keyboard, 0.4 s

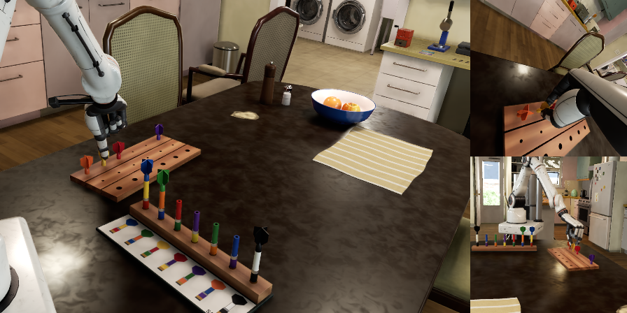R -303 594 1147, 12 99 5, -33 0 94, 0, tips 21 53 176, 23 77 178, 9 61 96, -14 57 87, -30 57 78. Camera 659, 5 45 89, 99 -11 0

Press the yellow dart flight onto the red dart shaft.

> d3 r21 s3 middle 0 1 -4 ring 0 1 -4 little -1 2 -4
